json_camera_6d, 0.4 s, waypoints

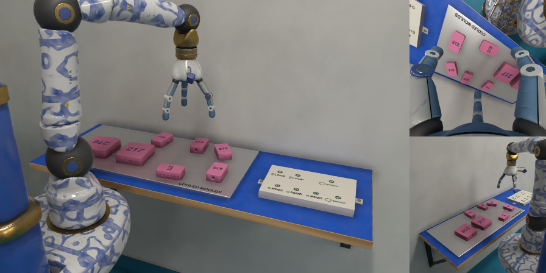R -51 -79 1084, -1 92 40, -94 -15 32, 133, tips 0 -76 148, 64 37 149, -64 37 149. Base. Camera 584, 0 -92 -40
{"arm": {"position": [-0.051, -0.079, 1.084], "rotation": [-0.350, 0.372, -0.859, -0.937, -0.147, 0.318], "gripper": 0.133, "thumb": [0.000, -0.076, 0.148], "index": [0.064, 0.037, 0.149], "middle": [-0.064, 0.037, 0.149]}, "base": [0.000, 0.000, 0.000]}

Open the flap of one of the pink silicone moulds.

{"arm": {"position": [-0.174, -0.078, 1.170], "rotation": [-0.318, 0.374, -0.871, -0.948, -0.156, 0.279], "gripper": 0.142, "thumb": [0.000, -0.080, 0.147], "index": [0.068, 0.040, 0.147], "middle": [-0.068, 0.040, 0.147]}, "base": [0.000, 0.000, 0.000]}
